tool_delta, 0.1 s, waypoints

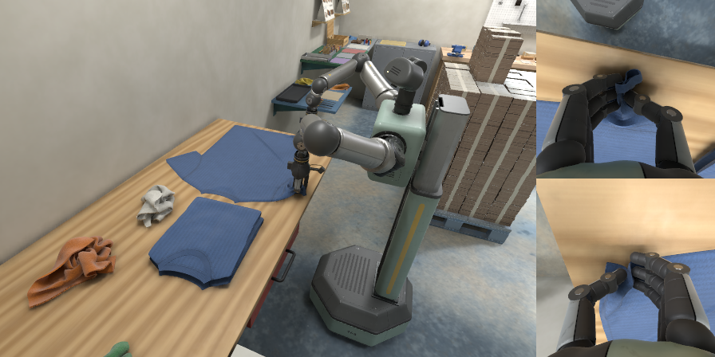R 244 759 1513, -1 100 -4, -32 -4 -95, 6, tips 0 -7 138, 23 15 144, 0 17 144, -23 15 144. L 154 759 1058, 2 100 4, -29 4 -96, 5, tips 0 6 138, 23 -14 144, 0 -16 144, -23 -15 143. Base. Camera 1635, 2 55 83, 100 -3 0

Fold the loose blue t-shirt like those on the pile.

R500503501501500500521t500482506i500509503m500508502r500509503 L501500501499501500520t500518507i500491503m500493502r500492503 B500500500
